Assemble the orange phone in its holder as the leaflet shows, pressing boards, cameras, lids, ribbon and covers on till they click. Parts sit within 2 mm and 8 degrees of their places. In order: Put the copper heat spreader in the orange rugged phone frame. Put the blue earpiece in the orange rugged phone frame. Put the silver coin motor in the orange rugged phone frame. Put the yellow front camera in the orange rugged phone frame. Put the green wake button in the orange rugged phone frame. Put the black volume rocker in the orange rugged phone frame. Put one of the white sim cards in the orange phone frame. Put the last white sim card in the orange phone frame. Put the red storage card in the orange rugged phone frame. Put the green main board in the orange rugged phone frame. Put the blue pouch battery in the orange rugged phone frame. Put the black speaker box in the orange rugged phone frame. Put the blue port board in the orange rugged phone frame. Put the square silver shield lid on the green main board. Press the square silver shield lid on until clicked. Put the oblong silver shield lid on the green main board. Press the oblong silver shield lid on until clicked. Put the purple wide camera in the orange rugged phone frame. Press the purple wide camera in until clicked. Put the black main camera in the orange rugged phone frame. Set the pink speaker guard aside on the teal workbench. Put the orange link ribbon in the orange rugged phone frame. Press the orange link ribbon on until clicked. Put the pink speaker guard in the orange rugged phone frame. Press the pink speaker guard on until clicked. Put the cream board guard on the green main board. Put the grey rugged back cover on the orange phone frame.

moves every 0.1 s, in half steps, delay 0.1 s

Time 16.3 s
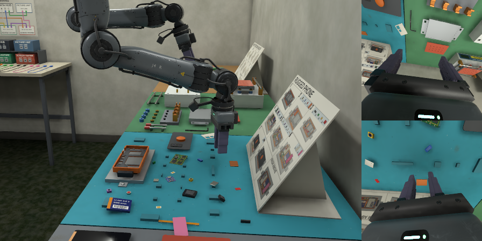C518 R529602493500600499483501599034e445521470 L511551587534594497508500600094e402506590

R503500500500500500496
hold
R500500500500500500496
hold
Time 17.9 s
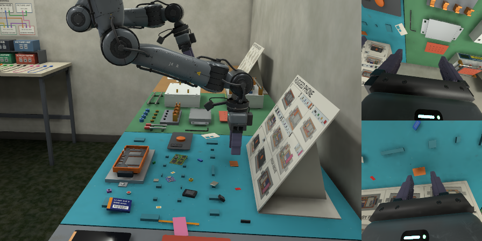C518 R542603495500600500505500600045e458520475 L511551587534594497508500600094e402506590

R498522494
R499534491
R499540491
R501534494
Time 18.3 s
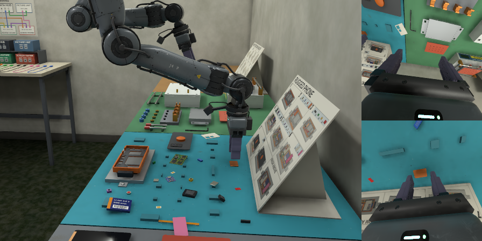C518 R542609493500600500505500600045e461519476 L511551587534594497508500600094e402506590

R500522497
R502514499
R500508500
R500504500
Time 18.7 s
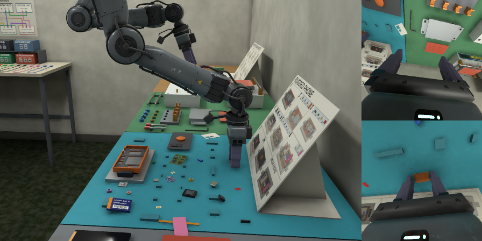C518 R542613493500600500505500600045e462519476 L511551587534594497508500600094e402506590

hold
hold
R500502500500500500496
hold
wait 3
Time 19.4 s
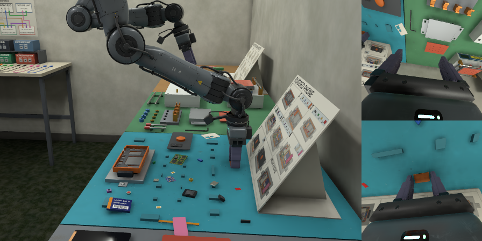C518 R542613493500600500505500600043e462519476 L511551587534594497508500600094e402506590

R499502498500500500496
hold
R499502498500500500496
hold
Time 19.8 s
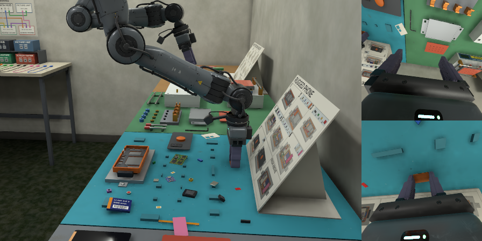C518 R542613493500600500505500600037e462519476 L512551587534594497508500600094e402506590

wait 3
R497498500
R497490500
R500478500
R500464500
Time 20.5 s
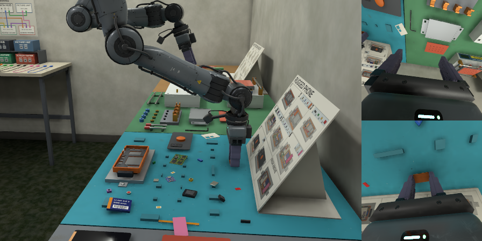C518 R542612493500600500505500600037e461519476 L511551587534594497508500600094e402506590

R498458501
R496458501500496500500
R480470502500488500500
R456484504500476500500
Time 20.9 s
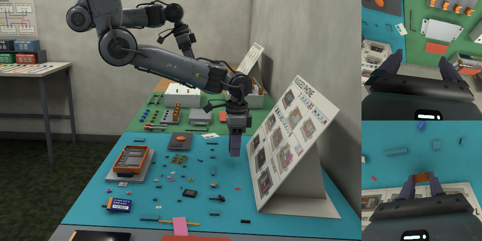C518 R540602493500600500501500600037e455520474 L512551587534594497508500600094e402506590

R426496506500460500500
R400500508500444500500
R381502509500434500500
R372502510501430502500
